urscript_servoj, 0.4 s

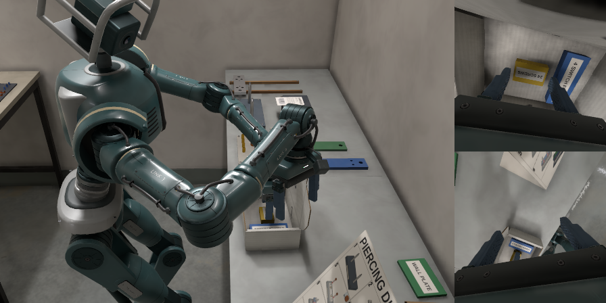R joints 91 62 -78 106 86 -107 103, 442 -335 252, 3 -16 -99, -87 -49 5, 100. L joints 71 -5 -90 68 71 -85 66, 444 -97 44, 1 0 -100, -13 -99 0, 67. Torso joints 391. Base. Camera 150 -1048 889, 15 82 -55, 98 -18 0
servoj([1.5843, 1.0848, -1.3563, 1.8552, 1.4994, -1.8688, 1.7972]) # right
rq_move(23) # right
servoj([1.2379, -0.0817, -1.5625, 1.1893, 1.2416, -1.4806, 1.1577]) # left
rq_move(100) # left
set_torso([0.391])
set_base([0.000, 0.000, 0.0000])

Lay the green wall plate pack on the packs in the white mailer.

servoj([1.5952, 0.8193, -1.3957, 1.4000, 1.3550, -1.8738, 1.9783]) # right
servoj([1.3601, -0.0366, -1.4851, 1.3114, 1.3345, -1.6026, 1.2082]) # left
rq_move(107) # left
